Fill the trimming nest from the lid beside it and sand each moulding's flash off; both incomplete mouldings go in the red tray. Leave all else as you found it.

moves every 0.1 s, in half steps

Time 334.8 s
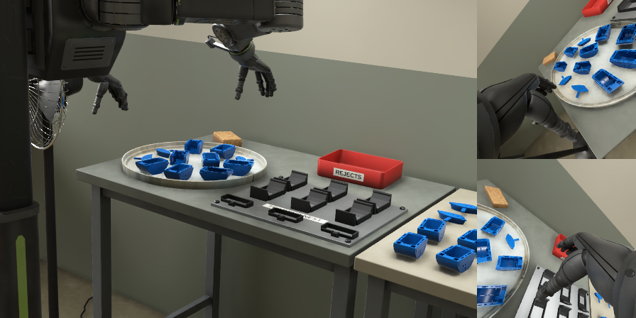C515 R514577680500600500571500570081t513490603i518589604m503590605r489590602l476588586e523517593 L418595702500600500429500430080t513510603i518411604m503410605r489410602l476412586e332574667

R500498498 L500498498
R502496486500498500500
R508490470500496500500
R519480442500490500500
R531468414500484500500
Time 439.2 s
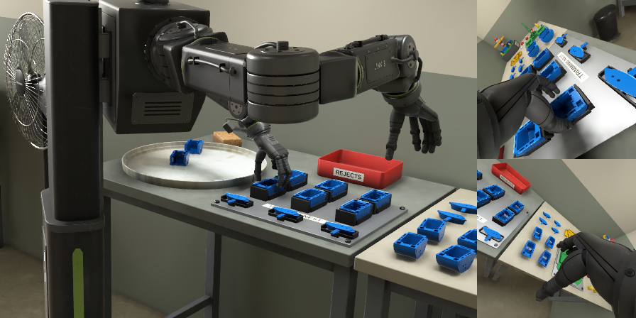C515 R580574540500600500573500569081t513490603i518589604m503590605r489590602l476588586e517534464 L527624650499600500420499560054t512494604i520428605m505428605r492466555l482467550e455554707

L498432498
L498452500
hold
hold
L498498500
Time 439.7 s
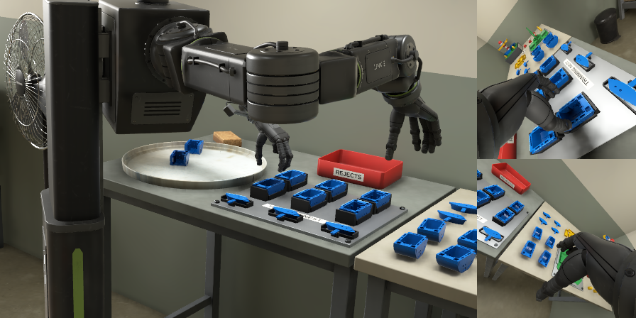C515 R580574540500600500573500569081t513490603i518589604m503590605r489590602l476588586e517534464 L527615649499600500420499560054t512494604i520428605m505428605r492466555l482467550e453551708

hold
hold
hold
B499502495
B495509482
B490518464
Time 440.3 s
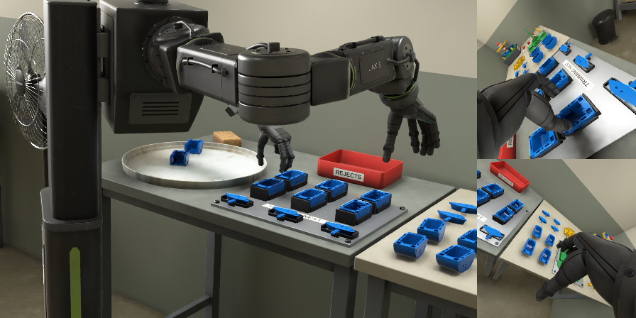C515 R578575536500600500575500566081t513490603i518589604m503590605r489590602l476588586e514534464 L529615648499600500422499563054t512494604i520428605m505428605r492466555l482467550e455551709

B486526449
B484529441
B485529443
B488524452
B492515468
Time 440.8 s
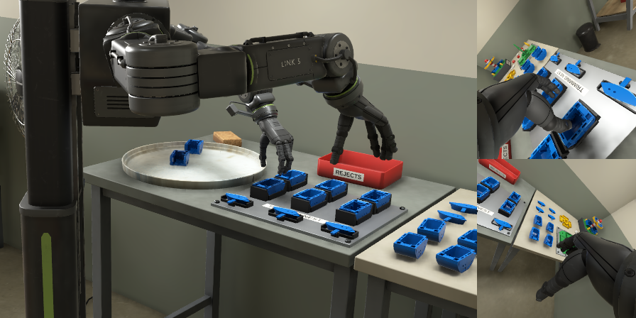C515 R555574525501600500586499550081t513490603i518589604m503590605r489590602l476588586e480534465 L529615644499600500436500577054t512494604i520428605m505428605r492466555l482467550e469551717

B496506487
hold
hold
hold
hold
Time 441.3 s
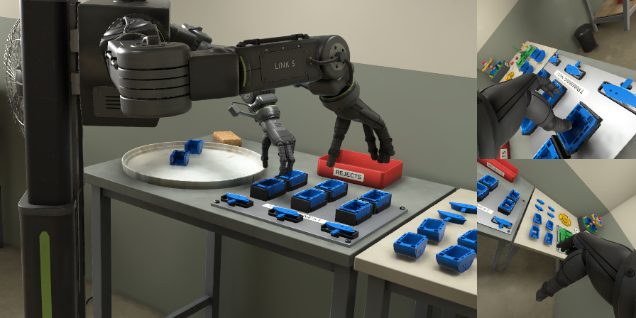C515 R555574524500600500587500549081t513490603i518589604m503590605r489590602l476588586e476534466 L529615643499600500437499577054t512494604i520428605m505428605r492466555l482467550e471551718

hold
hold
hold
L498500502i500499500
L488498520500492498500t500506500i500494500m500494500
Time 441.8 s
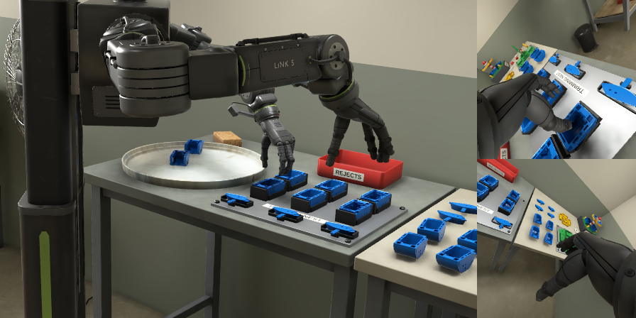C515 R555574524500600500587500549081t513490603i518589604m503590605r489590602l476588586e476534466 L529615643499600500437499577055t512494604i520427605m505427605r492466555l482467550e471551718

L479498546500484496500t500511500i500489500m500489500
L465498583498470492500
L454498611498462490500
L446498629498456486500
L442496635500454486500
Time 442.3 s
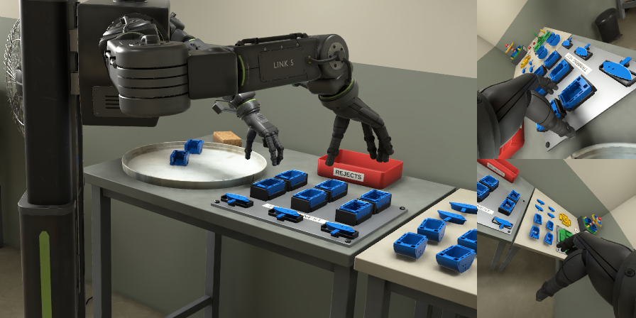C515 R554574524500600500587500549081t513490603i518589604m503590605r489590602l476588586e475534466 L521615664506600499419506559076t512505604i520416605m505417605r492466555l482467550e451542722

L442496637500458486500
L444496639500462486500
L448496641500466484500
L450496641498470484500
L452498641498476484500
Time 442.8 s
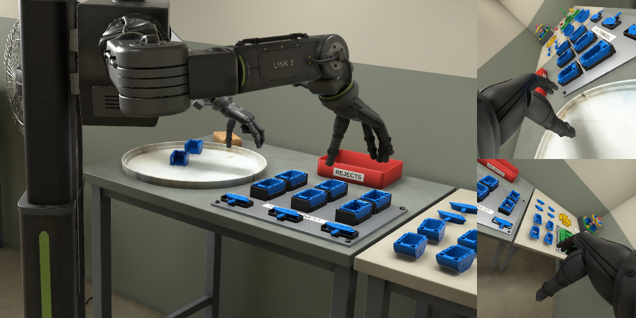C515 R554574524500600500587500549081t513490603i518589604m503590605r489590602l476588586e476534466 L510614695518598501408517534076t512505604i520416605m505417605r492466555l482467550e428527719

L454498643498482484500
L460498645500486486500
L464500645498486488500
L470502646498486492500
L476504646498482496500
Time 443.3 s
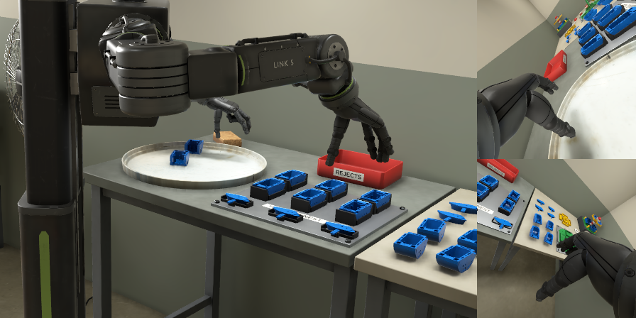C515 R554574524500600500587500549081t513490603i518589604m503590605r489590602l476588586e476534466 L502614728527596501406526523076t512505604i520416605m505417605r492466555l482467550e424522717

L482508646498478502500
L488510646498470508500
L494514646496462516500
L500518644496454522500
L504520642492446528500
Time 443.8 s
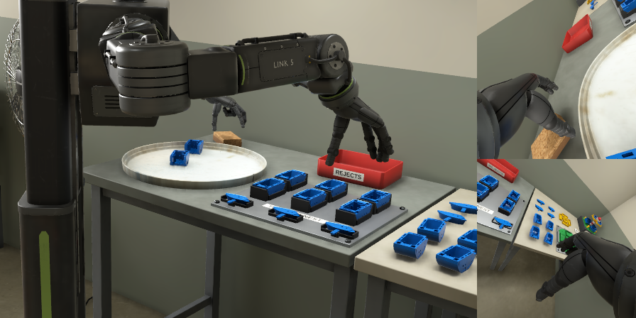C515 R554574524500600500587500549081t513490603i518589604m503590605r489590602l476588586e476534466 L500617760516599504401516498076t512505604i520416605m505417605r492466555l482467550e435525720

L508522634490442530500
L508522610490450524500
L505522580494462516500
L501514546498478508500
hold
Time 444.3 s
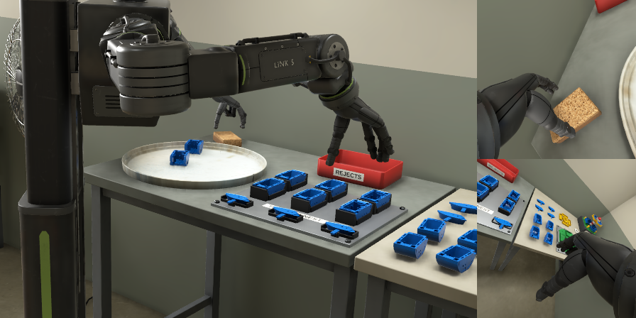C515 R555574524500600500587500549081t513490603i518589604m503590605r489590602l476588586e476534466 L500621780500600499405500469076t512505604i520416605m505417605r492466555l482467550e446536722

hold
hold
hold
L500500498500500500500
hold
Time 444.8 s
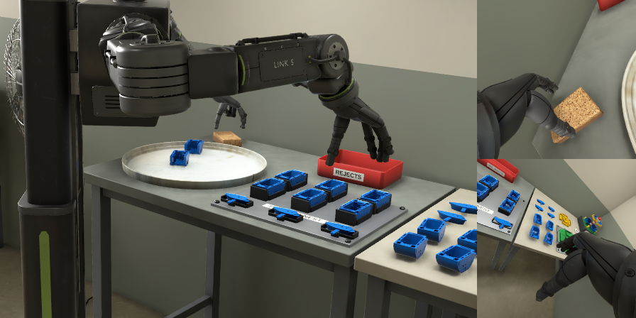C515 R555574524500600500587500549081t513490603i518589604m503590605r489590602l476588586e476534466 L501622780500600500405500468076t512505604i520416605m505417605r492466555l482467550e446537722

L496506500500498500500
L490518502
L488532504500498502500t500495500i500505500m500505500
L490540502
L494540500t500495500i500504500m500505500
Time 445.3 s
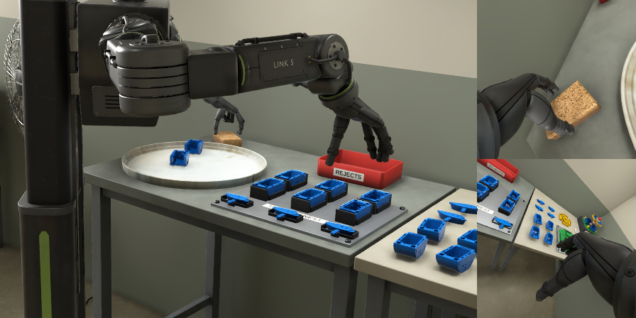C515 R554574524500600500587500549081t513490603i518589604m503590605r489590602l476588586e476534466 L499627781499600500406499467067t512501605i520421605m505421605r492466555l482467550e447541722

L498532498t500495500i500504500m500505500
L498520498t500495500i500504500m500505500
Lt500495500i500504500m500505500
Lt501500500i500504500m500501500
Lt500492500m500504500
Lt501474498i499511500m500512499r499500498l500500499
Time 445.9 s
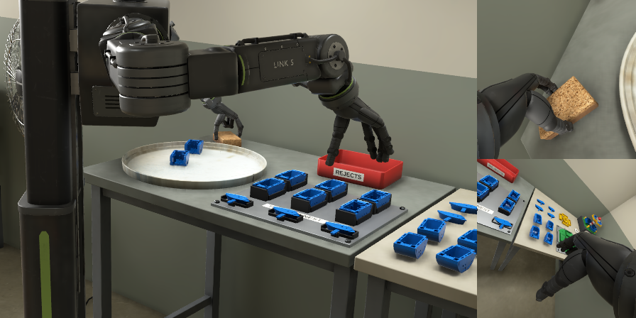C515 R555574524500600500587500549081t513490603i518589604m503590605r489590602l476588586e476534466 L499631781499600500406499467060t513498604i520425605m505425605r492466555l482467550e448546722

Lt503458491i498519499m500520496l501500498
Lt504454487i498522497m499522494r500500497
Lt504454486i498524497m499524494l501500498
Lr500500498l500500498
Lr500500498l500500498
Lr500500498l500500498
hold
Lr500500498l500499498
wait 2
